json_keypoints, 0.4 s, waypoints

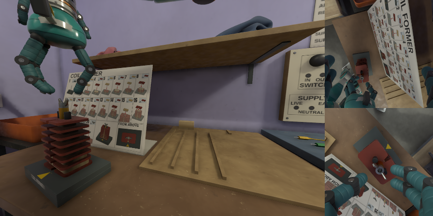R 436 196 205, -3 1 -100, -42 91 2, 34, tips 0 -26 146, 12 25 147, -12 25 147. L 562 291 400, 14 -5 -99, 75 -64 14, 126, tips 0 75 145, 12 -74 147, -12 -74 147. Base. Head -3 6. Camera 183 -5 182, 99 -6 -10, -6 -100 0
{"right": {"points": [438.9, 195.3, 324.7, 447.2, 171.6, 204.3, 424.4, 220.8, 205.3], "thumb": [0.0, -26.1, 145.5], "index": [11.5, 25.4, 146.9], "middle": [-11.5, 25.1, 146.7]}, "left": {"points": [545.3, 297.6, 518.9, 617.5, 244.7, 410.6, 507.3, 338.3, 389.9], "thumb": [0.0, 75.1, 145.4], "index": [11.5, -74.0, 146.6], "middle": [-11.5, -74.0, 146.6]}, "base": [0.0, 0.0, 0.000], "head": [-0.060, 0.098]}

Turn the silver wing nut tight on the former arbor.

{"right": {"points": [427.7, 176.1, 338.4, 443.6, 140.9, 217.6, 406.6, 213.8, 219.2], "thumb": [0.0, -43.0, 145.5], "index": [11.5, 41.7, 146.9], "middle": [-11.5, 41.4, 146.7]}, "left": {"points": [545.8, 297.7, 518.7, 618.0, 244.8, 410.4, 507.7, 338.4, 389.7]}, "head": [-0.061, 0.100]}
